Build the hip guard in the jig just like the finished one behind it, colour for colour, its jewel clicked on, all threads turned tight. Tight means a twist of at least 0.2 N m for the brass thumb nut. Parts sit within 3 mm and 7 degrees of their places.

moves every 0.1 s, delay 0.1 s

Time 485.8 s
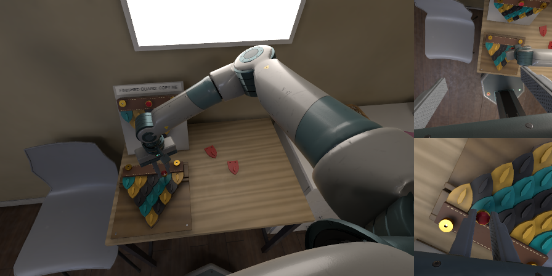C551 R456673347501600500412501453023e531568358 L410524341500600500593500538128e392473259 E479550

R473509518e474511490
R486510509
R495505504501500501500
hold
hold
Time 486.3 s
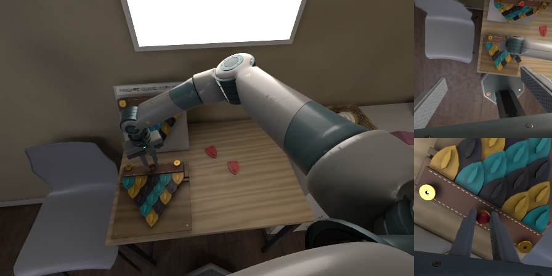C551 R444676354500600499413500451023e521571354 L410524341500600500593500538128e392473259 E479550

hold
hold
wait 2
R502499500
hold
hold
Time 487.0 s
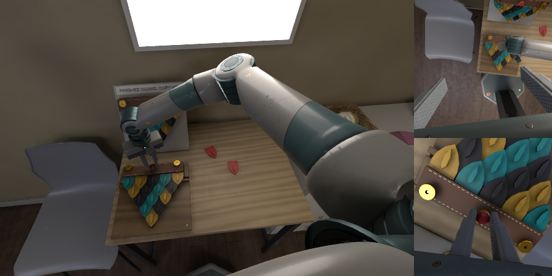C551 R444676355500600500413500451023e521571354 L410524341500600500593500538128e392473259 E479550

hold
R501500499
R501501499
R500502499
R500503499
R501505499
